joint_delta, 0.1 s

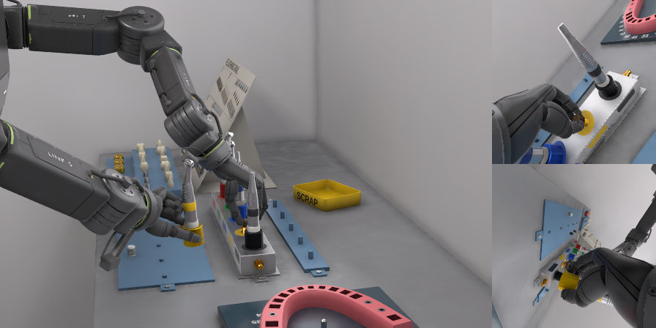R joints 47 88 -88 120 12 16 -23, 423 -260 108, 84 19 -50, -21 98 1, 26, tips 13 20 104, 20 58 106, 5 58 105, -8 36 47, -19 35 42. L joints 87 5 -118 85 46 -55 92, 541 -70 59, 0 1 -100, -98 22 0, 7, tips 13 -29 104, 18 -49 106, 3 -49 106, -11 -43 102, -24 -45 92. Torso joints 809. Base. Camera 329 -1433 514, 15 96 -25, 99 -16 -3

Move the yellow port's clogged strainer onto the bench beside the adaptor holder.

R500501500501500500499485t502522493i498488496m500490496r500500500l500500500 L509504505511507494498493t501494499i499505498m501504498r500501500l501502500 B500500500
